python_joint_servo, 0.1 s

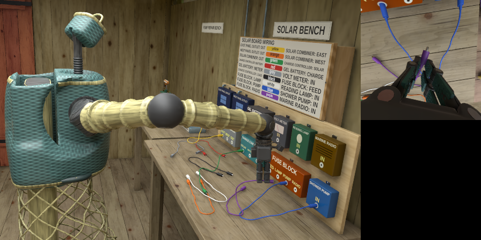R joints 134 66 36 94 101 73 -131, 732 -590 150, 9 -5 -99, -50 -87 0, 14. Torso joints 653. Base. Camera -95 -1675 726, 36 90 -26, 93 -36 5
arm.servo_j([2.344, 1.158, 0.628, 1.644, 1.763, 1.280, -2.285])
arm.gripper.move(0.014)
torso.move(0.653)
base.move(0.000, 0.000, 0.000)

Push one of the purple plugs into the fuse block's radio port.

arm.servo_j([2.218, 1.097, 0.668, 1.535, 1.813, 1.189, -2.598])
arm.gripper.move(0.000)
